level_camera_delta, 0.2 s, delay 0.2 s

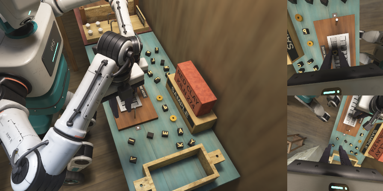R -53 576 346, 0 100 0, 86 0 51, 33. L -34 768 568, -1 100 1, -94 0 -34, 25. Base. Camera 845, 2 82 57, 100 -3 0

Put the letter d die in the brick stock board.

R500500500 L500518502500500500475 B500500500
